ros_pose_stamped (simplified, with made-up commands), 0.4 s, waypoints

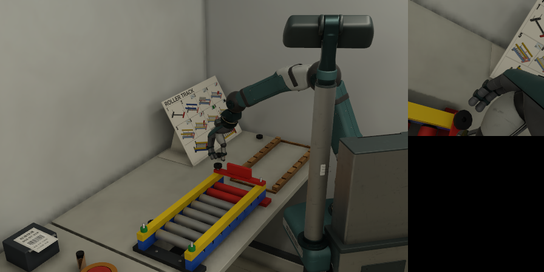R 442 352 141, -27 -1 -96, 86 44 -25, 40, tips 15 19 124, 23 74 125, 7 75 125. Base. Camera -1142 654 955, 90 -14 -41, -17 -99 -2
pose: {position: {x: 0.4417, y: 0.3520, z: 0.1407}, orientation: {x: -0.522, y: -0.842, z: 0.077, w: 0.112}}
gripper: {position: 0.0403}
thumb: {thumb_x: 0.0151, thumb_y: 0.0192, thumb_z: 0.1245}
index: {index_x: 0.0234, index_y: 0.0741, index_z: 0.1253}
middle: {middle_x: 0.0068, middle_y: 0.0749, middle_z: 0.1252}
base: {forward: 0.0000, left: 0.0000, turn_left: 0.000}

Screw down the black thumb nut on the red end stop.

pose: {position: {x: 0.4433, y: 0.3549, z: 0.1445}, orientation: {x: -0.397, y: -0.868, z: 0.270, w: 0.123}}
gripper: {position: 0.0404}
thumb: {thumb_x: 0.0148, thumb_y: 0.0186, thumb_z: 0.1247}
base: {forward: 0.0003, left: 0.0000, turn_left: 0.000}
